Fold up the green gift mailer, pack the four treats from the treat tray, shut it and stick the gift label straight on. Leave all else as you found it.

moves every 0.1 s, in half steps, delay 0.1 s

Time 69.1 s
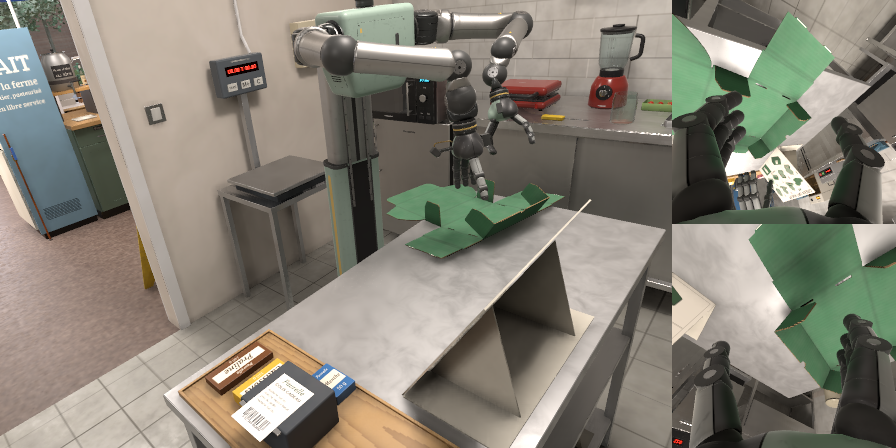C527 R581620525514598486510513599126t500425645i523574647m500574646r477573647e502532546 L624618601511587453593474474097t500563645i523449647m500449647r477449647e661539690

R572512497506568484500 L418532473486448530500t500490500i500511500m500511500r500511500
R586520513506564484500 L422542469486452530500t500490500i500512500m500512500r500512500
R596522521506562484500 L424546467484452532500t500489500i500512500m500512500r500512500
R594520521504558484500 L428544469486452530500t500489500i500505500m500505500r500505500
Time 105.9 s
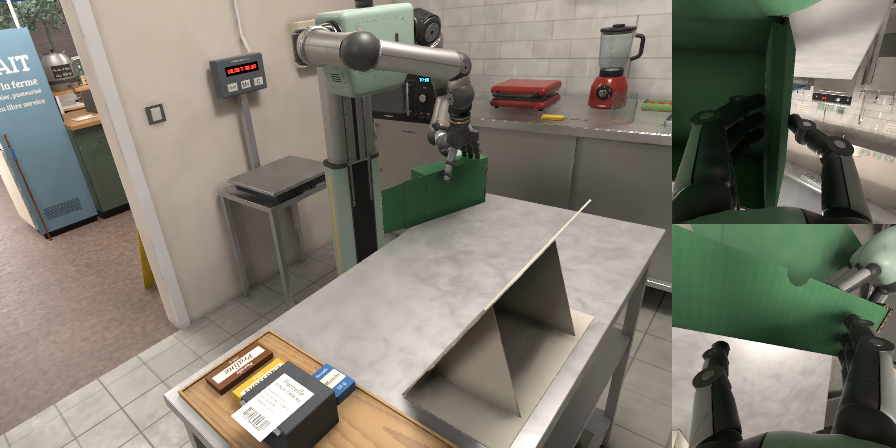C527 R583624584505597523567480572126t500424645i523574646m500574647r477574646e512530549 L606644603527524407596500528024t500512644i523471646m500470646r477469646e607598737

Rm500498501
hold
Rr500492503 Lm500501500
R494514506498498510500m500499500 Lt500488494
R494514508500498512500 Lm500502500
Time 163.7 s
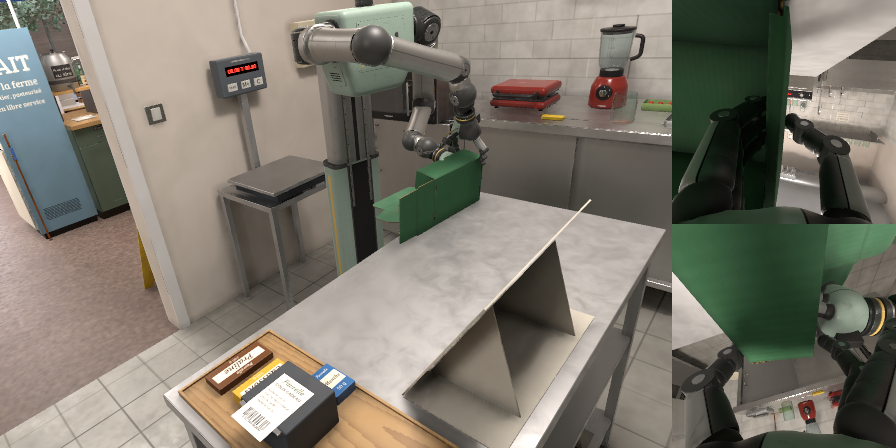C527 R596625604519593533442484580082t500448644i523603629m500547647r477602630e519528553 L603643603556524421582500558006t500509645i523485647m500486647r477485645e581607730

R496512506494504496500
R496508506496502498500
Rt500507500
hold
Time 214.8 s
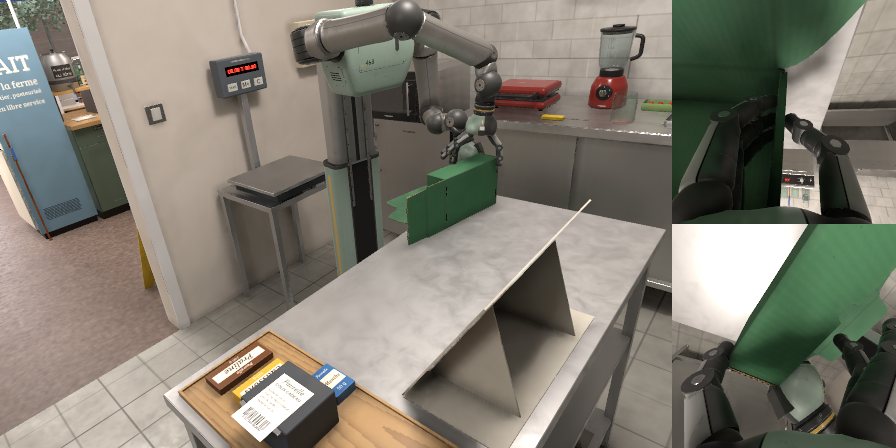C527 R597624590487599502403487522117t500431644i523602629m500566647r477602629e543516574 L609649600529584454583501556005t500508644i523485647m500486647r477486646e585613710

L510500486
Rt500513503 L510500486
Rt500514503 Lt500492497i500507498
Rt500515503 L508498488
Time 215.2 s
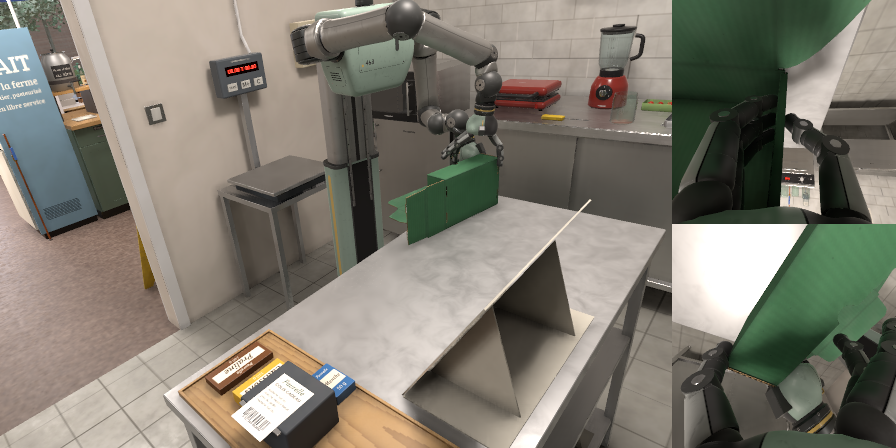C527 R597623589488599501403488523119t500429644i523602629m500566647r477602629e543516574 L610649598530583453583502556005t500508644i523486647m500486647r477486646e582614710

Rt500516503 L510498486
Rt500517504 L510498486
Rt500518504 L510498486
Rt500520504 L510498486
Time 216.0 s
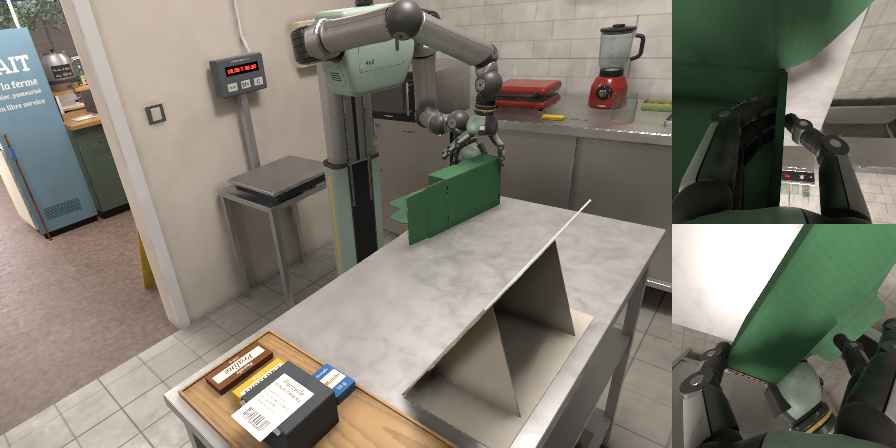C527 R598623588488599501404488524120t500428643i523602629m500566647r477602629e543516574 L611649597530582452583502555004t500508644i523486647m500486647r477485646e581614710

hold
Rt500525505
R486504524t500526504 L510498486
R484504528t500526504 L512498484
R482506532t500527504 L514498484
R480506534t500528504 L514498484
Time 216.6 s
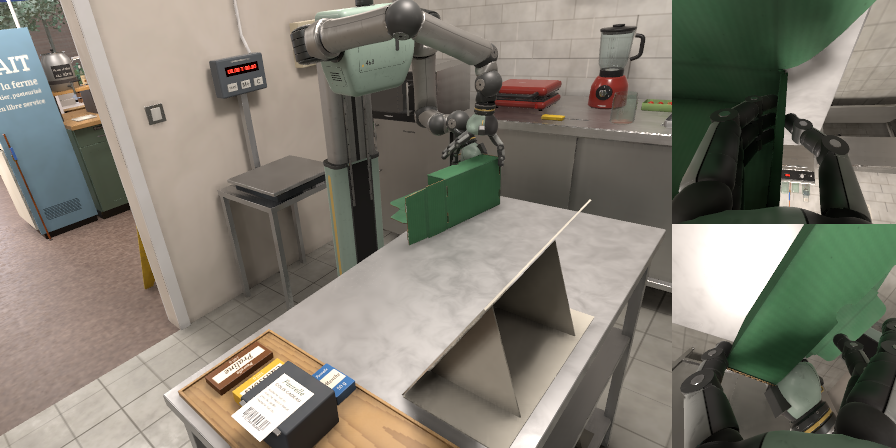C527 R598623588488599501404489525120t500428644i523602629m500566647r477602629e542515573 L611649597531582451583502555004t500508644i523485647m500486647r477485646e579614710

R480506534t500530504
R482506534t500532505
Rt500533505
Rt500534505
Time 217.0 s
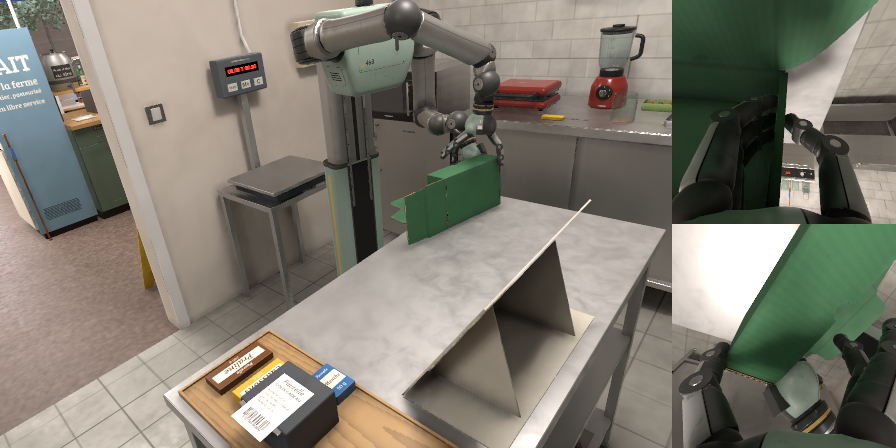C527 R597623589489599500404489526121t500427643i523602629m500566647r477602629e542515573 L611649597531581450583502555005t500508644i523486647m500486647r477485646e579614711

hold
Rt500535505
Rt500536505 L516500482
Rt500537505 L516500480
Rt500538505
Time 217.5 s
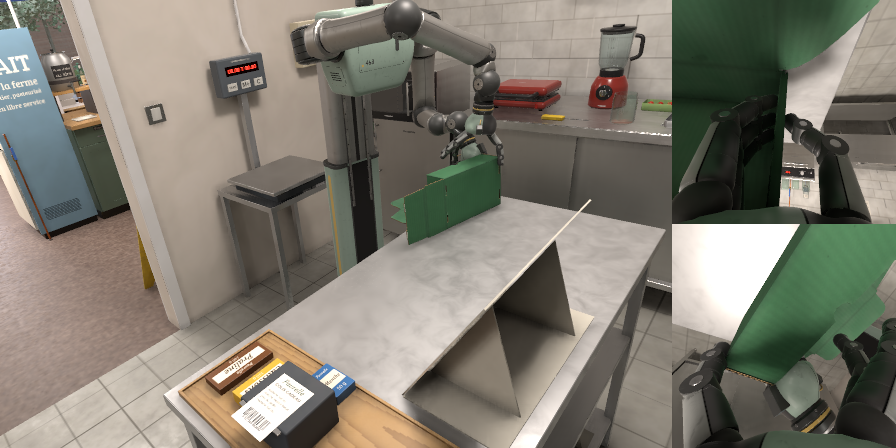C527 R597623589489599500404489526121t500427643i523602629m500566647r477602629e542515573 L611649596531580450583502555005t500508644i523486647m500486647r477485646e578614711

L516500482
Rt500539505
L516500480
hold
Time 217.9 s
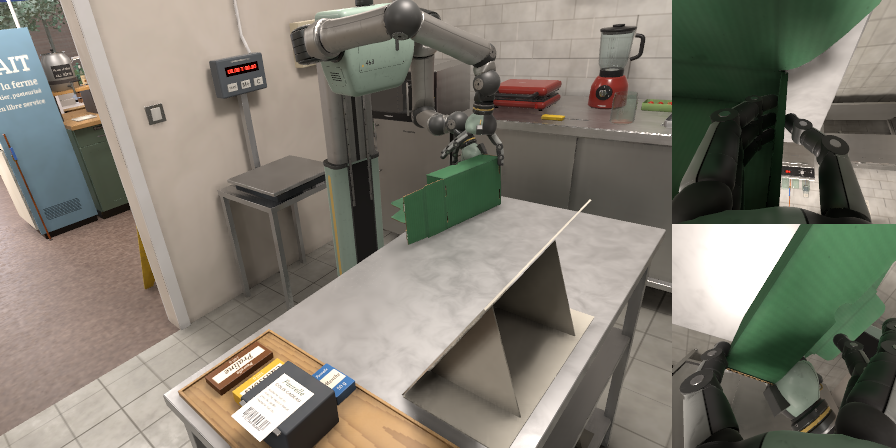C527 R597623589489599500404490527120t500428644i523602629m500566647r477602629e542515573 L611649596532580449583502555005t500508644i523486647m500486647r477485646e577614711

Rt500539504 L518498480
hold
hold
Rt500539504
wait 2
R484510532t500540503 L510500488
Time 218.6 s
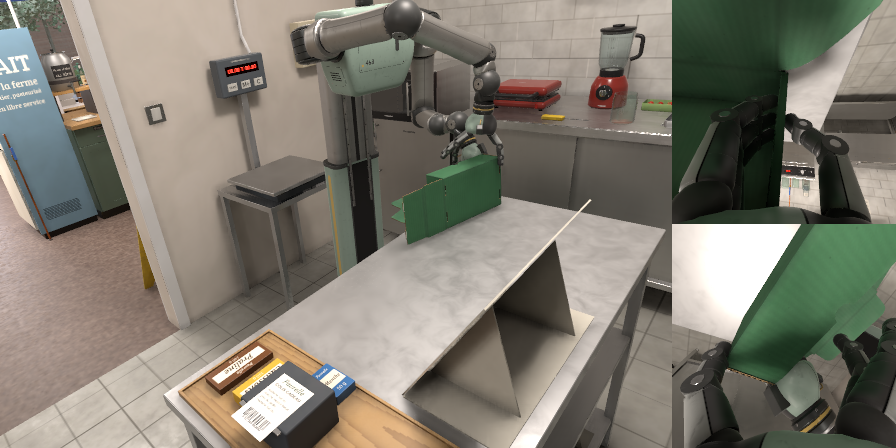C527 R597623589490599500404490527120t500428644i523602629m500566647r477602629e541515573 L611649596532580449583502555005t500508644i523486647m500485647r477485646e577614711

R486510530 L504500496
R486508528 L500500502
R488508524 L500500504
R490508520 L500500504
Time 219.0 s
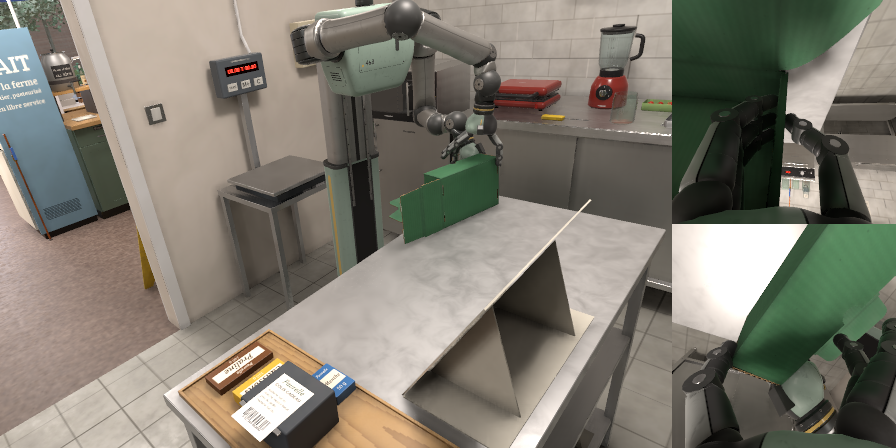C527 R598623589489599501404489525112t500436645i523602629m500566647r477602629e542515573 L610649598531581450583502555005t500507644i523486647m500485647r477484646e579613712

R490506516t500527501 L500500502
Rt500523501 L504498498
Rt500520501 L508498496
Rt500517501m500497500
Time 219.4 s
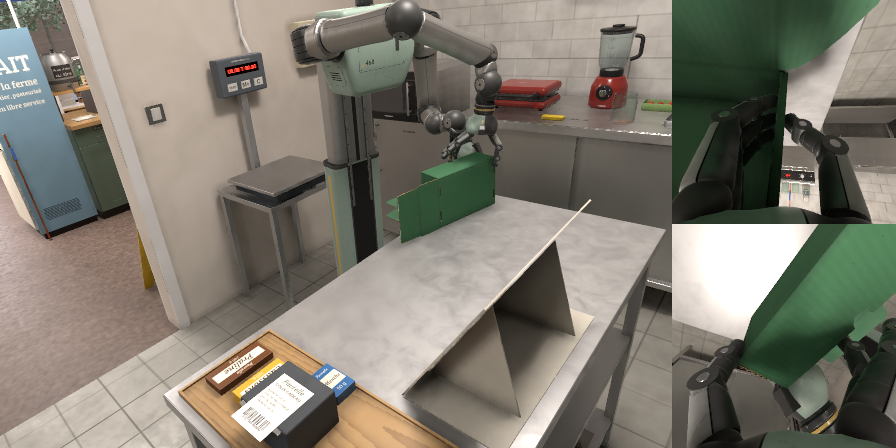C527 R598623590488599502403488522107t500443647i523602629m500568646r477602629e543516574 L608649600530582452583502555005t500507644i523485647m500485647r477484646e584613713

Rt500516501
Rt500514501m500496501
R486504516t500512501
R484504520t500510501
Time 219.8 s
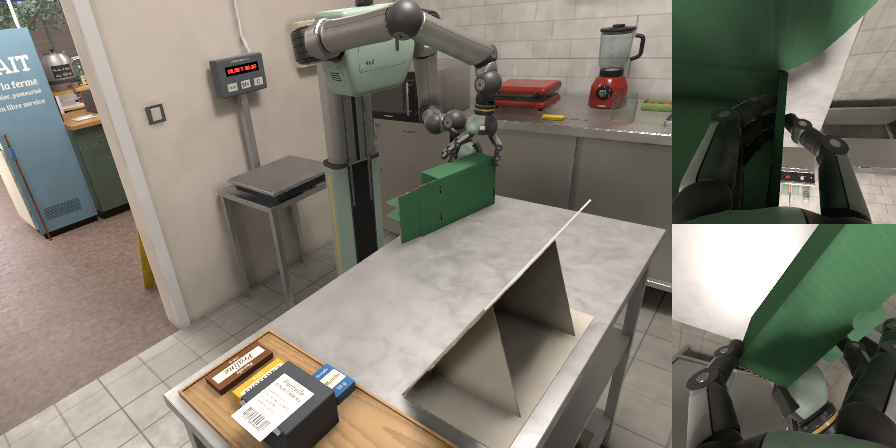C527 R598623590488599502403488522107t500442647i523602629m500566646r477602629e543516574 L608649600530583452583502555005t500507644i523485647m500485647r477484646e585613712

R482504522t500509502
R482504524t500509502m500499500
Rt500510502m500501500 L508498492
Rt500511503
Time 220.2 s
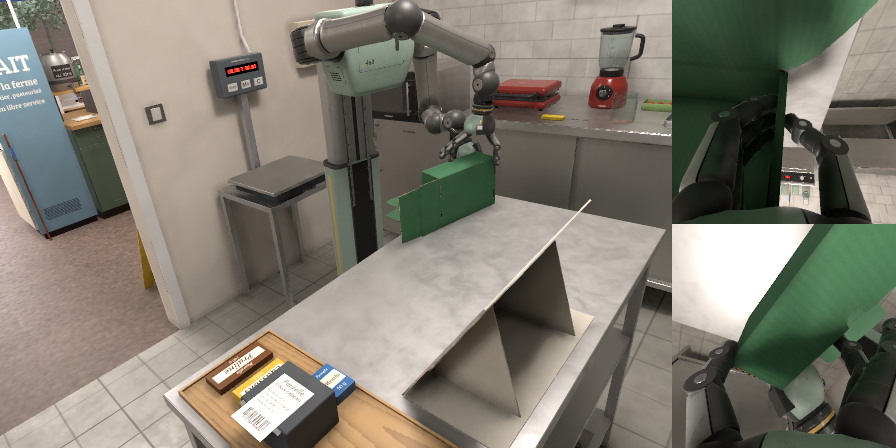C527 R596623591488599501403488523112t500434646i523602629m500564647r477602629e542515573 L608649600530583452583502555005t500507644i523485647m500485647r477484646e584613713

Rt500511503m500502500
Rt500511503
hold
Rt500512503 L510498486
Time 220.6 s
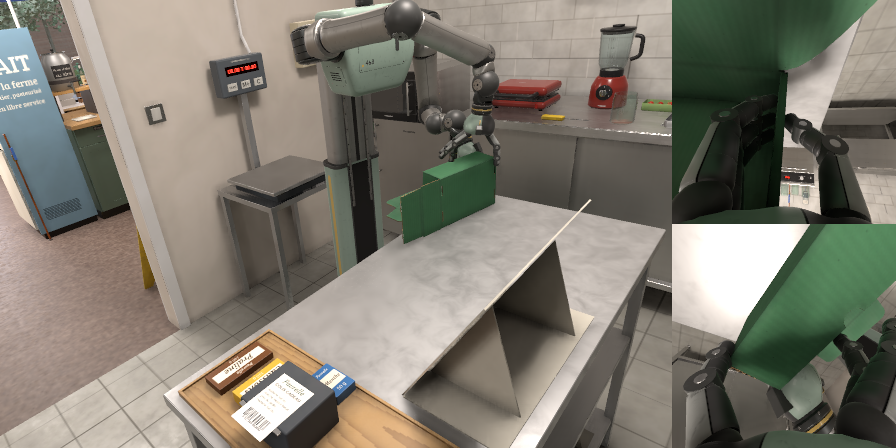C527 R596623591488599502403488523117t500431645i523602629m500566647r477602629e542515573 L608649600530583452583502556005t500508644i523485647m500485647r477485646e584613713

L512498482
L512498482
Rt500515503 L512498482
L514498484
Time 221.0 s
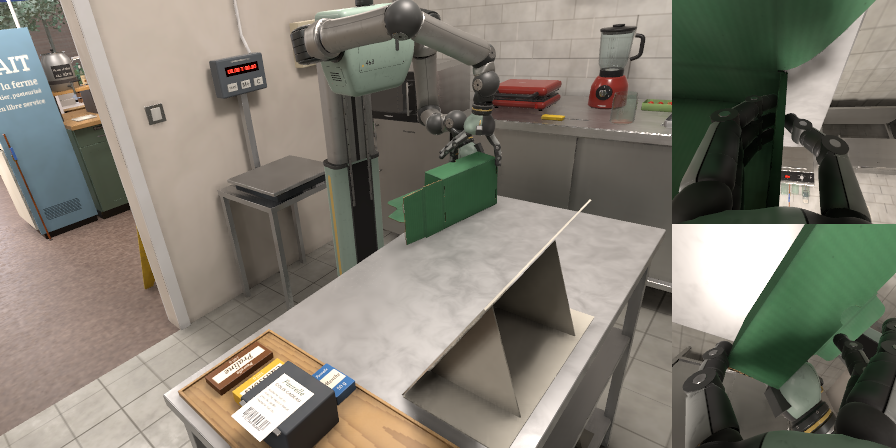C527 R596623590488599501404488524120t500428644i523602629m500566647r477602629e542516573 L609649599530582452583502556005t500508644i523485648m500485647r477485646e583613712

Rt500518504 L514498484
Rt500520504 L512498484
Rt500522505 L512498482
Rt500523505 L514500482
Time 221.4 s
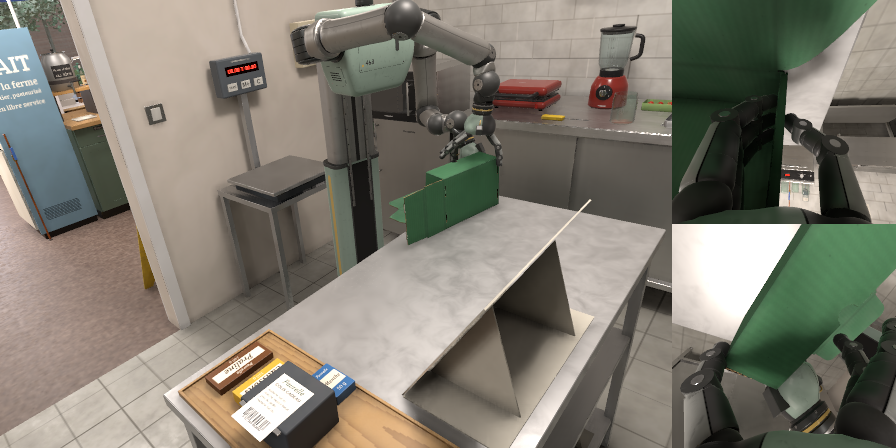C527 R596623590488599501404488525122t500426643i523602629m500566647r477602629e542516573 L610649598531582451583502555005t500508644i523485648m500485647r477485646e582613711

Rt500524505 L514500482
Rt500526505
Rt500527505
Rt500529505
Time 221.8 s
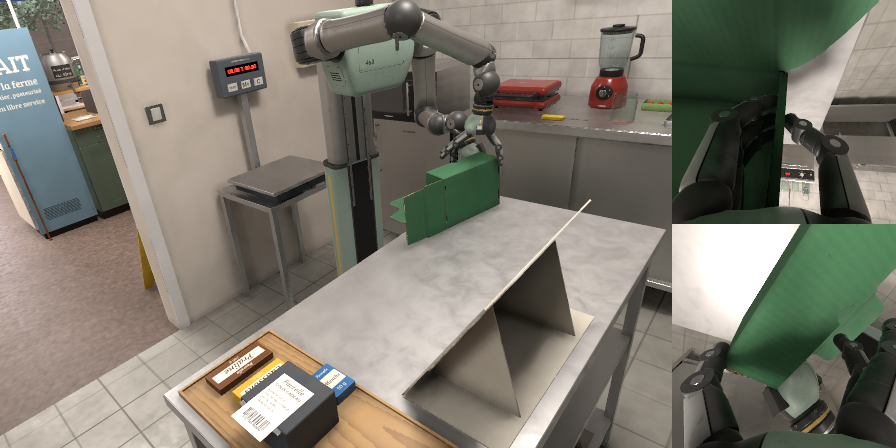C527 R597623590488599501404488525122t500426643i523602629m500566647r477602629e542516573 L610649597531581450583502555005t500508644i523485647m500485647r477485646e580613711

Rt500530505
Rt500531504 L510498488
R488506526t500531504 L504498494
R490506522t500532504 L498498502
R490506520 L494498508
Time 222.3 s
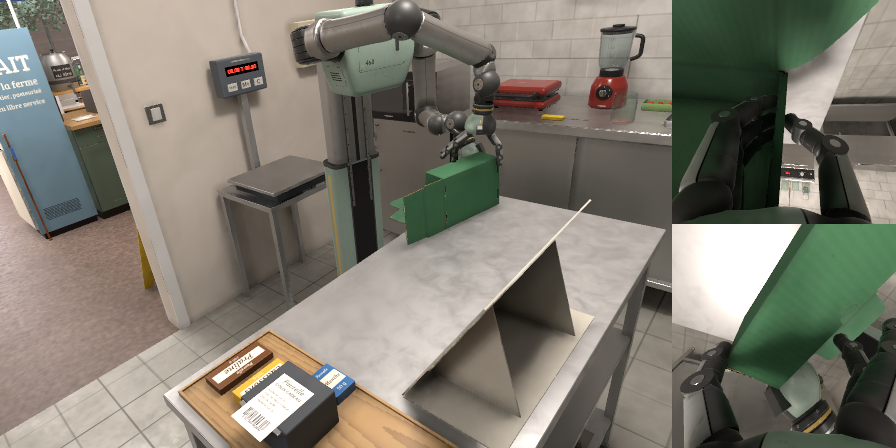C527 R597623590488599501404489525117t500431644i523602629m500566647r477602629e542516573 L610649598531581450583502555005t500508644i523485648m500485647r477485646e582613713

R492506514t500527503 L492498510
R492504510 L492498510
R494504508t500518502 L494498510
Rt500513501m500498500 L498498506
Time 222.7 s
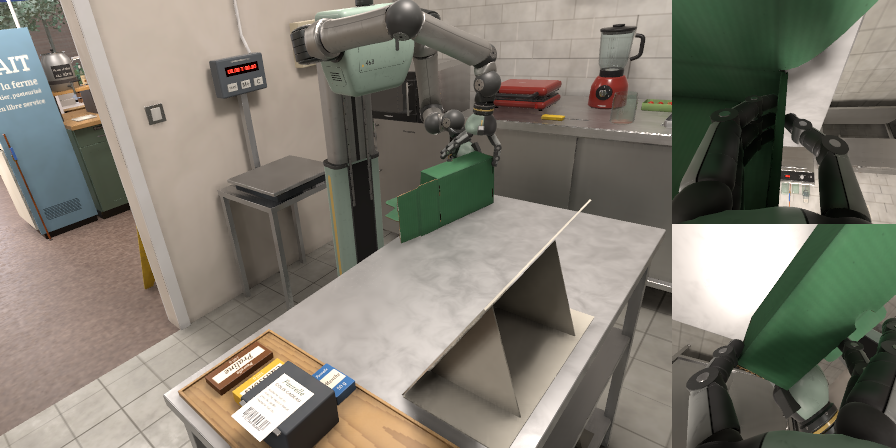C527 R597623591488599502403488522106t500444647i523602629m500568646r477602629e543516574 L607649601530583452583502555005t500507644i523485648m500485647r477484646e588612713

R492502504t500509501
Rt500506501m500496501
Rt500504500m500496501
R492502504t500502500m500495501 L502498500t500495497i500506498m500505498
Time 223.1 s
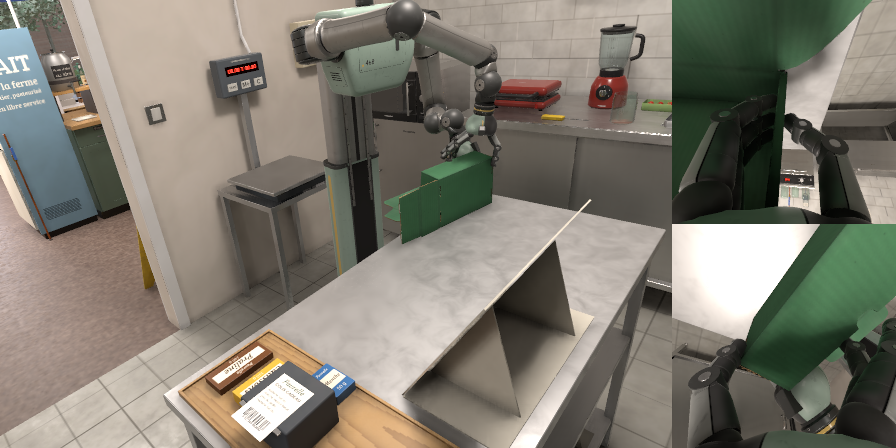C527 R597624591487599502403487520106t500444647i523602629m500568646r477602629e543516574 L606649602529584454583501556005t500507644i523485648m500485647r477484646e590612712

Rt500499500 L500498502t500498499i500502499m500502499r500501499
Rt500499500m500496501 L498498504t500501500i500499500m500499500r500499500
Rt500497500 L498498504
Rt500496500 L496498504t500501500i500499500m500499500r500499500
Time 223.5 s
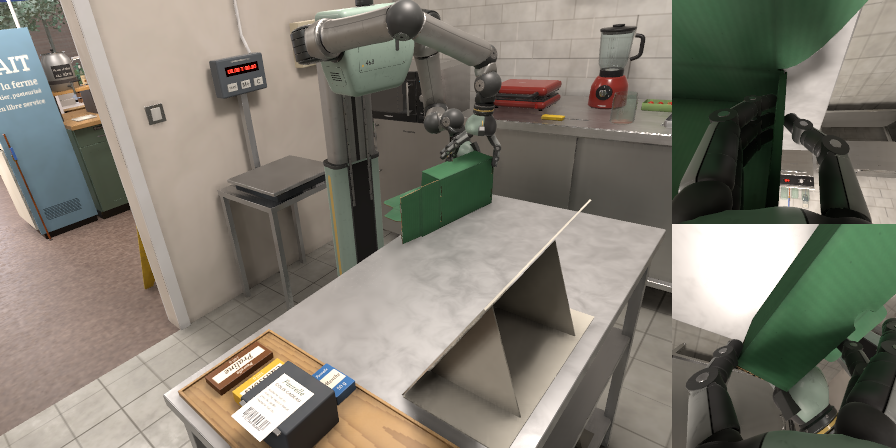C527 R597624591487599503403487520106t500440647i523602629m500564647r477602629e543516574 L606649602529584454583501556007t500508644i523484648m500484647r477484646e590612713

Rt500495499m500500501 Lt500501500m500499500r500499500
Rt500495499m500502500 Lt500503500i500497500m500497500r500497500
Rt500495499 Lt500508500i500496500m500495500r500494500
Rt500496499 Lt500511500i500498499m500496499r500494500
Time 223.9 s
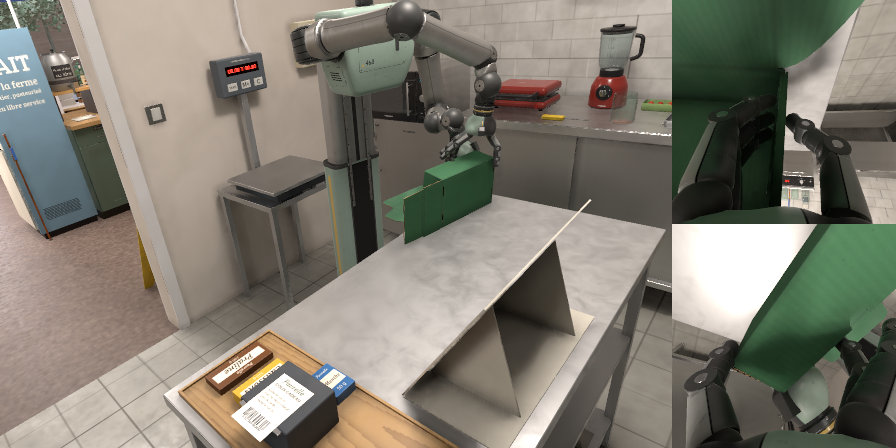C527 R597624591486599503403486519113t500434646i523602629m500564647r477602629e543516574 L606649603529584455583501556014t500512645i523481648m500480647r477479647e592612712

Rt500497499 Lt500510500i500501499m500498499
Rt500497499 Lt500505500m500501500r500498500
Lt500501500m500503500
Lt500499500
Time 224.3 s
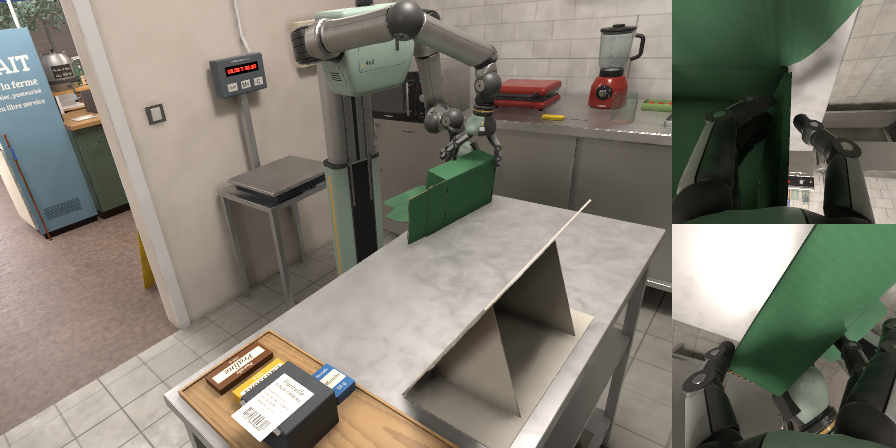C527 R597624591486599503403486519117t500430645i523602629m500565647r477602629e543516575 L606649603529584455583501556024t500520645i523482647m500479647r477474647e592612712

Lm500503500r500501500
Rt500501500 Lr500502500
Rt500502500 Lm500503499
Rt500502501 Lt500498499i500502499
R500494502500504502500t500503501 L498500500t500494498i500504499m500504499r500503499e516512492
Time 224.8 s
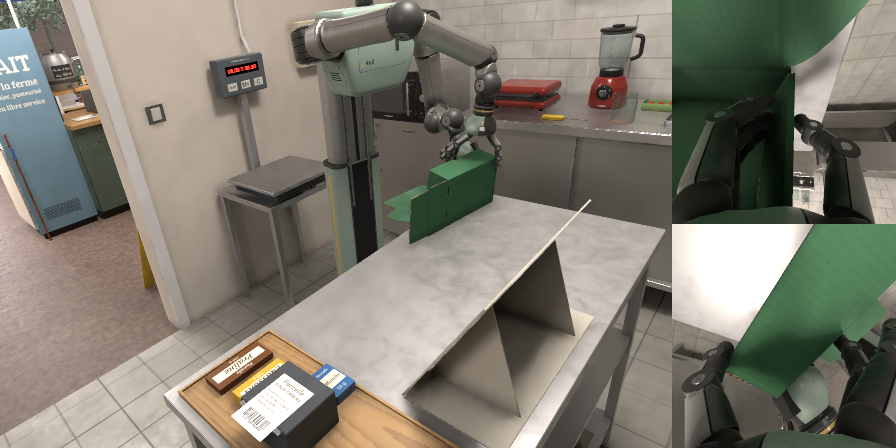C527 R597624591486599503403486519117t500430644i523602629m500565647r477602629e543516575 L606649603529584455583501556020t500520645i523482647m500482647r477475647e592612712

R504486506502512508500 L498502500496500498500t500490496i500506498m500505498r500505498e508512498
R508480504504512514500t500503501 L500504500496500496500t500489496i500506498m500506498r500506498e492508506
R508478500504502516500 L500506500496498496500m500506498
R504484498502492516500t500501500 L498506500496498496500t500493498m500507498r500503500
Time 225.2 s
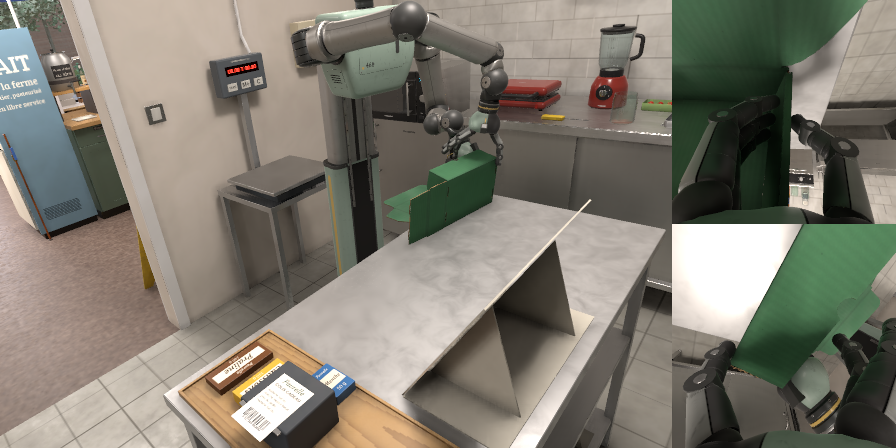C527 R598621592479598506406479525115t500432645i523602629m500565647r477602629e546517578 L607650603531583453583501556014t500515643i523487645m500483646r477478645e592613713

R502488496502488514500e532516548 L498506502496500496500t500496499i500502500m500506499r500501500
R500490492502484510500t500501500e524536534 L498510500496500496500t500496499i500503500
R496494490500480506500e514538516 L500512500496500496500
R494498490500478502500e506522506 L500510500496500496500m500504499r500501500
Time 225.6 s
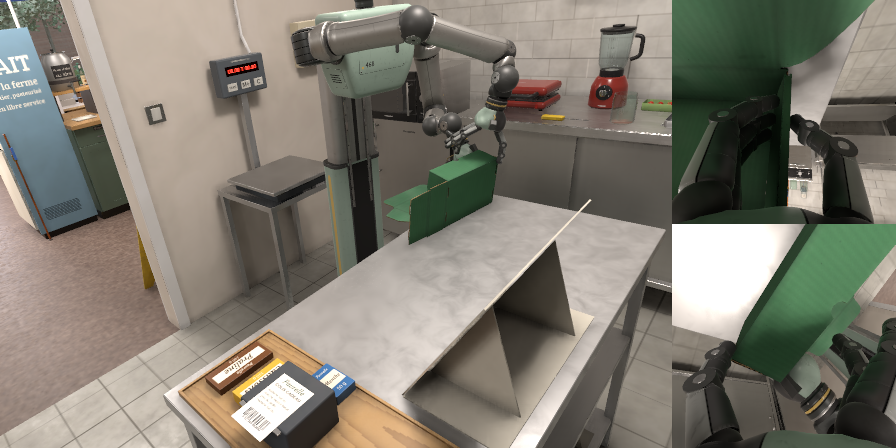C527 R599619590470595504406470513116t500432645i523602629m500565647r477602629e552522587 L607652603533580450582501557012t500514643i523487646m500484646r477480645e589613716

R494500490500478500500t500502500e502506502 Lt500499500i500502499m500503499r500500501
R496500490500476498500e500500500 Lt500501501i500501500m500501500r500499501
R498498490498476498500e500502500 Lt500502501r500498501
R500500490498478498500t500502500e502500504 Lt500502501m500501500r500498500
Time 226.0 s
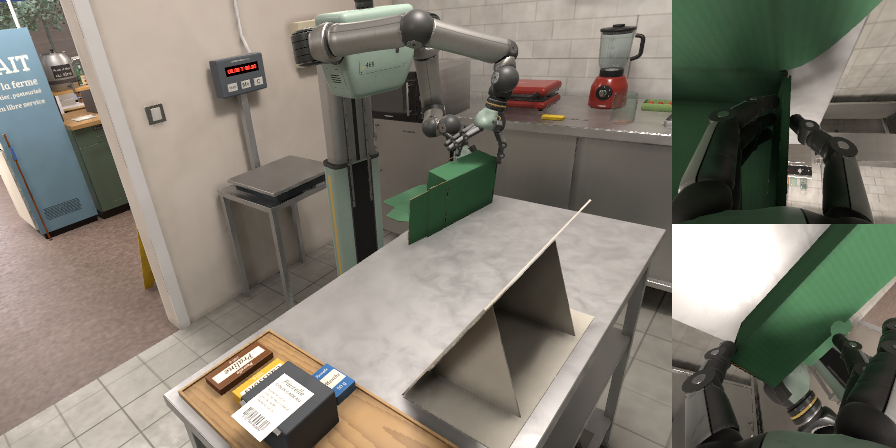C527 R599619588470595500405470499115t500433645i523602629m500565647r477602629e552523587 L607652603534579449583501557013t500514643i523486646m500484646r477479646e589613717

R498504492500482498500e500496500 L498500500t500502501i500501500m500501500
R496506496500488496500e496490494 Li500499500r500498500
R494508498500494494500
R494510500502498494500t500501501 Lt500501500m500501500
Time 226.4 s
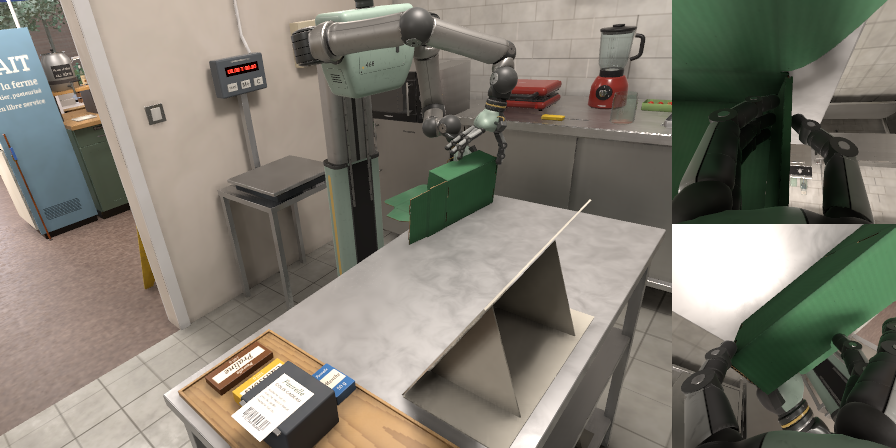C527 R599621586473596496405473488114t500434645i523602629m500565647r477602629e551521585 L607652603534579449583501556016t500517645i523486646m500484646r477477646e589613717

R494512502502500494500
R494508504 Lm500501500
hold
R496500502500500498500t500500501 Lt500499500
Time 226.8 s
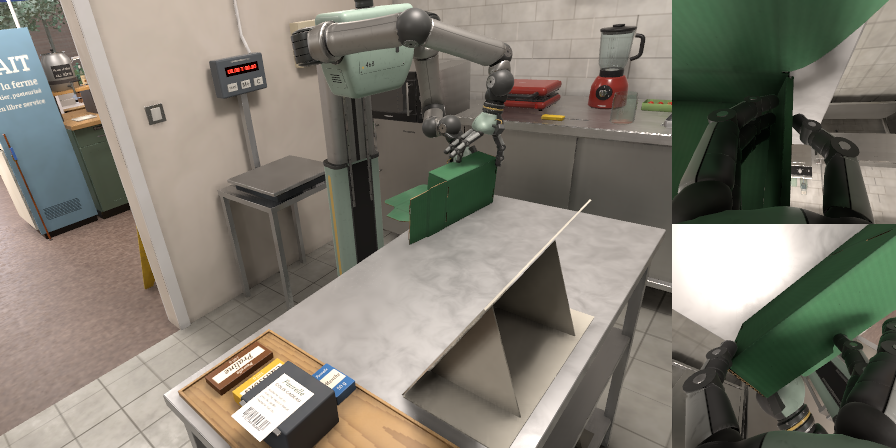C527 R599622587475597497404475487114t500434645i523602629m500566647r477602629e550522583 L607652603534579450583500556017t500518645i523485646m500483647r477477646e589613717

Rt500499500 Lt500498499
Lr500501500
Lt500496499i500502500m500503499r500502500
Lt500489496i500506499m500507498r500506499
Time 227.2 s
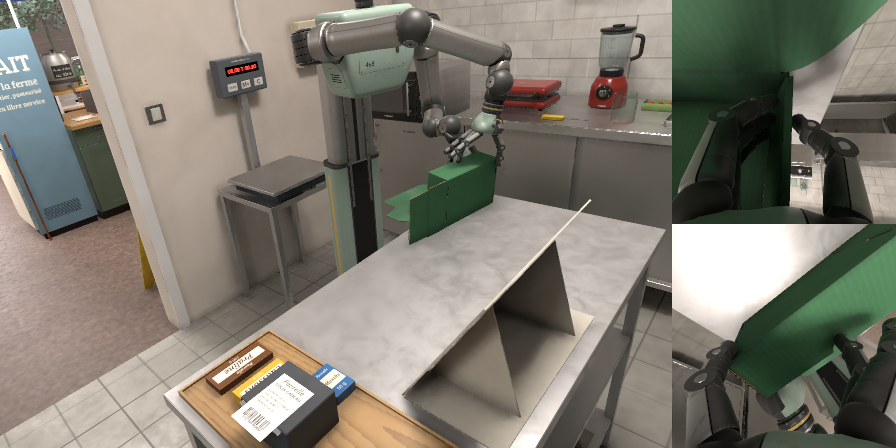C527 R599622587476597497404475488115t500433645i523602629m500566647r477602629e549522582 L607652603534579449583500556016t500517644i523486646m500483647r477477646e589613717

Rm500499499 Lt500481491i500510496m500512495r500510497
Lt500480490i500510496m500513495r500510497
Lt500484492i500510496m500509497r500506498
Rm500498501 Lt500485492i500512495m500509497r500504499
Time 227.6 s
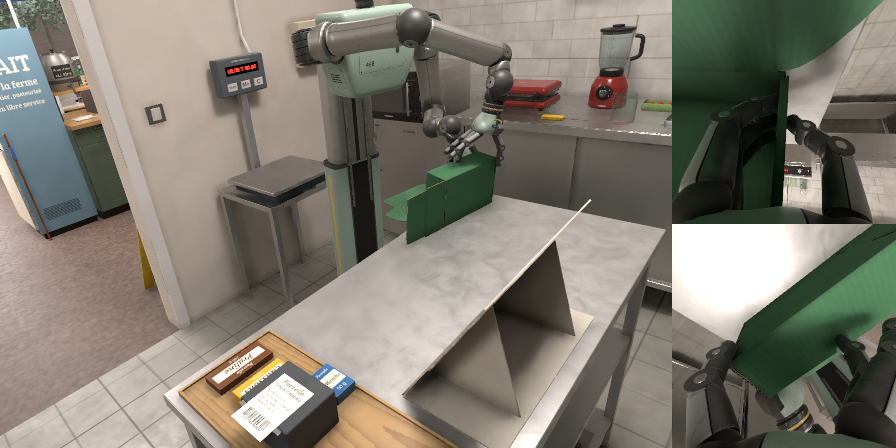C527 R599622587476597497404475487116t500433645i523602629m500566645r477602629e549522582 L608652602534579450582501557004t500510642i523488645m500488645r477487644e589613717

Lt500482491i500514494m500510496r500504499
Lt500481489i500515493m500511495r500505498
Rm500497501 Lt500479489i500517493m500513495r500506498
Lm500514495
Rm500497501 Lr500506498
Rm500497501
hold
Rm500496502
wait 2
Rm500496501
Lt500482491i500514495m500511496
Lt500487494i500511496m500508497r500502499
Lt500491496i500509497m500506498r500500499
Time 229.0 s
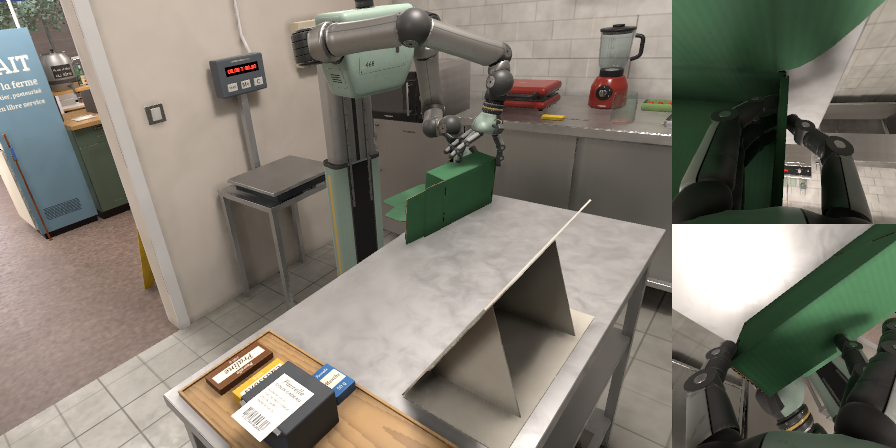C527 R599622587475597497404475487115t500433645i523602629m500565647r477602629e550522583 L607653602534579449582501557004t500510643i523488646m500488646r477488643e589613717

Lt500493497i500508497m500505498r500499500
Lt500495498m500504498r500498500
Lt500496499m500503499r500498501
Rm500497500 Lt500497499r500497501
L498498500t500498499i500507497m500502499r500497501
L502498496r500497501
L504498492t500497499i500507498r500499501
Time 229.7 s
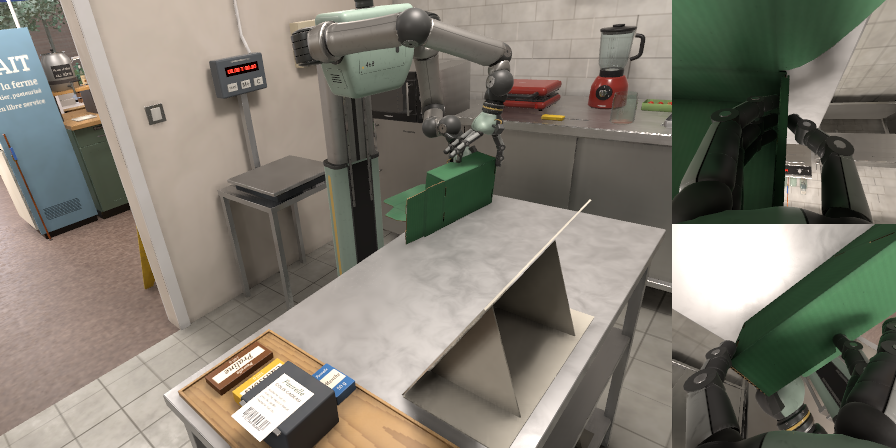C527 R599622587475597497404475487115t500433645i523602629m500565647r477602629e550522583 L607652602534579449582501557006t500512644i523488646m500488646r477484644e589613717

L506498488m500503500
L508498488
Rt500501500 L506498490m500502500
L504498492
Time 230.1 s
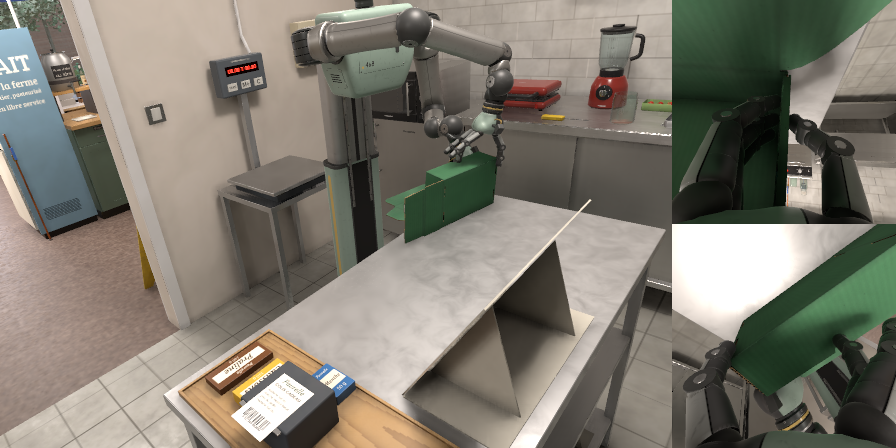C527 R599622586476597497404476488115t500432645i523602629m500564646r477602629e549522582 L609652601534579450582501557006t500512644i523489646m500488646r477484645e589613715

Rt500502500m500499501 L504498492
R496502504 L504498492
L504498492
Rt500502500 L504498492
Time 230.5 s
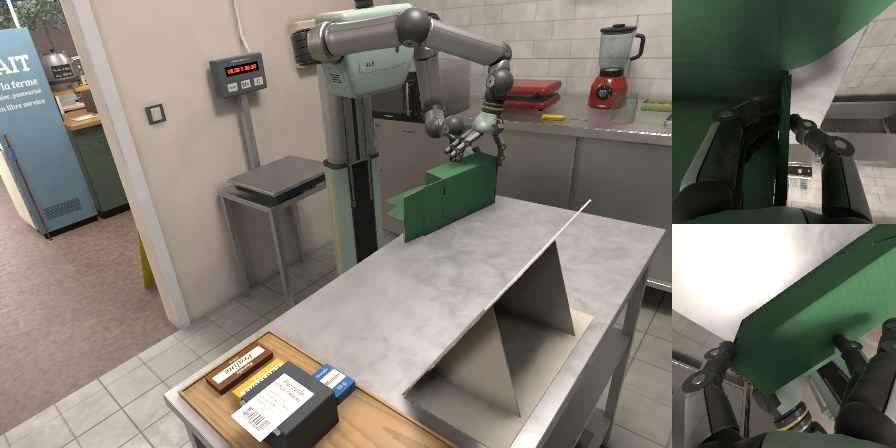C527 R599622586476597497404476489115t500432645i523602629m500565647r477602629e549522582 L610652600534579449582501557006t500512644i523489646m500488646r477484645e588613715

Rm500499500 L504498492
Rt500503501 L504498492
L504498492
Rt500504501m500501500 L504496490
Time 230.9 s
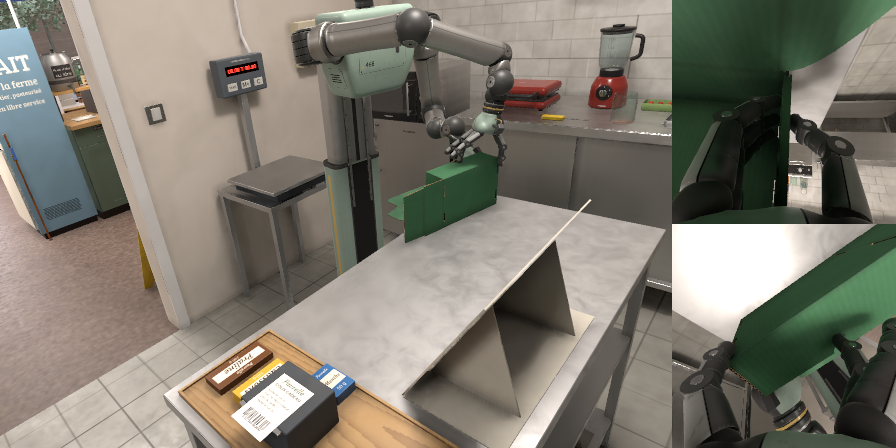C527 R599622586476597496403476490115t500431644i523602629m500564647r477602629e549522582 L610653599534579449583501556006t500512644i523489646m500488646r477484645e588613715

L504496490
Rt500505502
Rt500505502m500501500
Rt500506502
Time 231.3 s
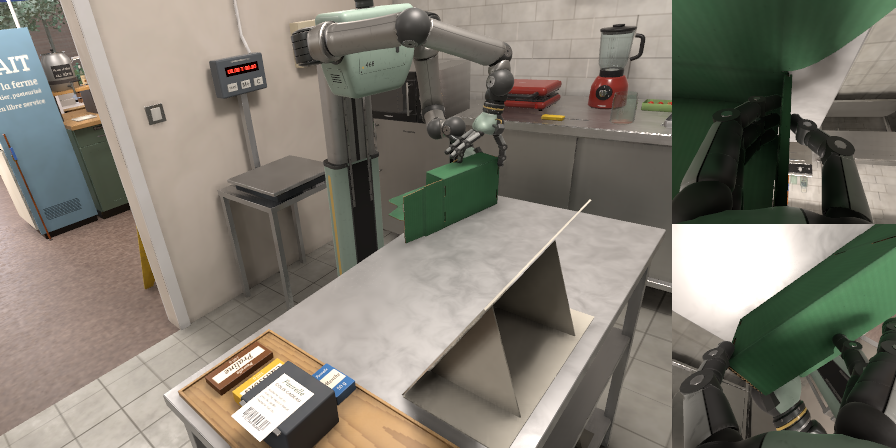C527 R599622585477597496403476490116t500431644i523602629m500565647r477602629e549522582 L611653598535578448583501556006t500512644i523489646m500488646r477484645e588613715

hold
Rt500506502
Rt500507502 L504498492
L506498488
L510496486
Rt500507502m500500499 L510496486
